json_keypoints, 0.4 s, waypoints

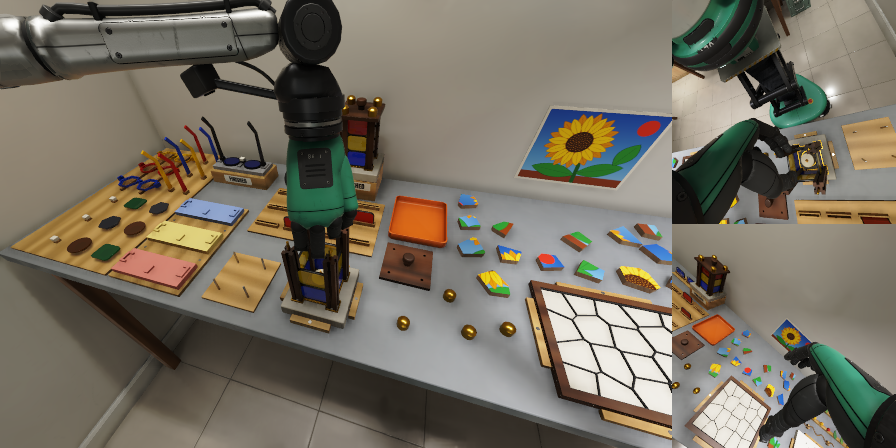R 408 -364 418, 1 0 -100, 100 -1 1, 96, tips 15 -12 123, 21 106 124, 4 106 125, -13 107 122, -28 104 102. L 425 96 201, 39 11 -91, 88 23 41, 27, tips 15 -26 124, 24 -68 125, 7 -68 125, -10 -40 66, -21 -39 60. Base. Head 9 33. Camera 162 13 459, 72 13 -68, 15 -99 -3
{"right": {"points": [407.3, -364.2, 537.8, 350.0, -363.6, 417.4, 466.0, -364.6, 418.1], "thumb": [14.9, -12.0, 123.1], "index": [21.1, 105.7, 124.2], "middle": [4.0, 106.3, 125.3], "ring": [-12.5, 106.7, 121.6], "little": [-28.1, 104.4, 102.2]}, "left": {"points": [377.6, 82.1, 310.3, 445.3, 101.1, 210.3, 404.0, 90.5, 191.2], "thumb": [15.0, -26.1, 124.4], "index": [24.0, -67.8, 125.2], "middle": [6.6, -67.8, 124.9], "ring": [-9.6, -40.1, 65.7], "little": [-21.1, -38.7, 59.8]}, "base": [0.0, 0.0, 0.000], "head": [0.151, 0.581]}

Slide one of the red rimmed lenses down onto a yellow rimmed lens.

{"right": {"points": [407.4, -363.9, 537.9, 350.2, -363.3, 417.5, 466.2, -364.4, 418.3]}, "left": {"points": [470.0, 76.0, 310.3, 500.3, 126.2, 203.1, 477.4, 88.2, 188.9], "thumb": [14.9, -26.4, 124.4], "index": [24.0, -68.6, 125.1], "middle": [6.7, -67.9, 124.9], "little": [-20.8, -38.6, 59.9]}, "base": [0.1, 0.1, 0.000]}
